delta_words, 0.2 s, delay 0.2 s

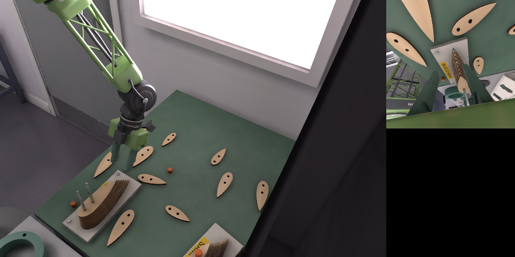R -192 736 578, -24 90 -35, 83 0 -56, 53. Camera 827, 3 70 71, 100 -4 0

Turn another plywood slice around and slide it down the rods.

R right 35 down 31 away 79 tipaway 14 cw 1 tipright 9
